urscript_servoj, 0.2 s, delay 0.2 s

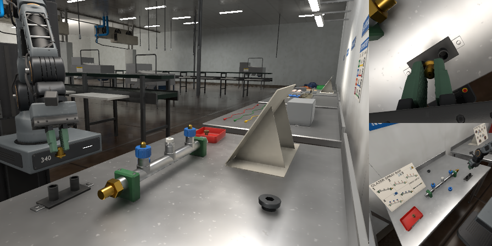R joints 24 12 121 2 26 -4, 461 -174 994, 33 -13 -94, -36 -93 0, 14. Torso joints 512. Camera 1023 -526 1178, -51 84 -20, 85 52 2
servoj([0.4132, 0.2116, 2.1171, 0.0268, 0.4522, -0.0639])
rq_move(218)
set_torso([0.512])

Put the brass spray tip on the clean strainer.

servoj([0.2042, 0.1695, 2.0301, 0.0122, 0.5875, -0.0325])
rq_move(254)
